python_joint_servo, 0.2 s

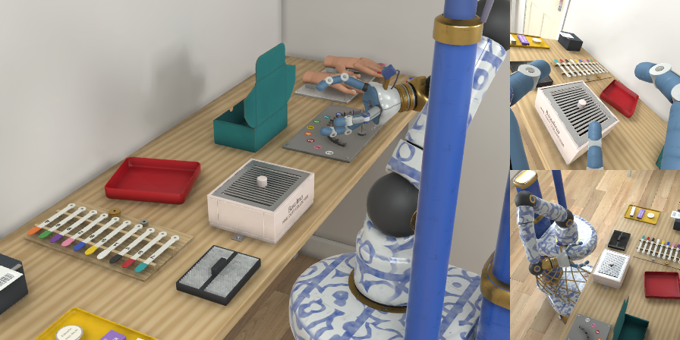R joints 111 33 44 117 47 93 -41, 316 -193 233, 61 79 -7, 78 -61 -10, 98, tips 0 -60 147, 48 28 147, -48 28 147. Torso joints 455. Base. Camera -359 961 815, 53 -70 -47, -80 -59 -2
arm.servo_j([1.944, 0.571, 0.772, 2.039, 0.829, 1.628, -0.723])
arm.gripper.move(0.098)
arm.move_thumb(0.000, -0.060, 0.147)
arm.move_index(0.048, 0.028, 0.147)
arm.move_middle(-0.048, 0.028, 0.147)
torso.move(0.455)
base.move(0.000, 0.000, 0.000)

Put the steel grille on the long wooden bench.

arm.servo_j([1.936, 0.576, 0.772, 2.037, 0.832, 1.620, -0.722])
arm.gripper.move(0.081)
arm.move_thumb(0.000, -0.052, 0.147)
arm.move_index(0.038, 0.023, 0.147)
arm.move_middle(-0.038, 0.023, 0.147)
